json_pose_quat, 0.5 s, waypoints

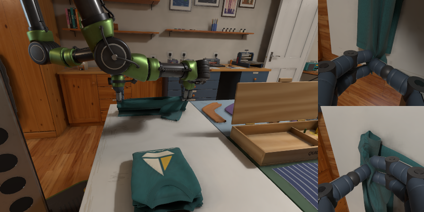R 606 -232 97, 25 38 -89, -48 -75 -46, 0, tips 0 -8 142, 12 8 144, -12 7 144. L 328 -53 97, 24 39 -89, -48 -75 -46, 0, tips 0 6 142, 12 -7 144, -12 -7 144. Base. Camera -39 -719 362, 64 67 -37, 73 -68 3
{"right": {"position": [0.606, -0.232, 0.097], "rotation": [0.226, -0.933, 0.272, -0.069], "gripper": 0.000, "thumb": [0.000, -0.008, 0.142], "index": [0.012, 0.008, 0.144], "middle": [-0.012, 0.007, 0.144]}, "left": {"position": [0.328, -0.053, 0.097], "rotation": [0.227, -0.932, 0.274, -0.064], "gripper": 0.000, "thumb": [0.000, 0.006, 0.142], "index": [0.012, -0.007, 0.144], "middle": [-0.012, -0.007, 0.144]}, "base": [0.000, 0.000, 0.000]}

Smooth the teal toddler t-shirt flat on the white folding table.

{"right": {"position": [0.590, -0.257, 0.071], "rotation": [0.270, -0.921, 0.269, -0.082], "thumb": [0.000, 0.009, 0.132], "index": [0.012, -0.006, 0.138], "middle": [-0.012, -0.006, 0.138]}, "left": {"position": [0.312, -0.078, 0.071], "rotation": [0.269, -0.921, 0.269, -0.080], "thumb": [0.000, -0.011, 0.133], "index": [0.012, 0.008, 0.137], "middle": [-0.012, 0.007, 0.137]}}
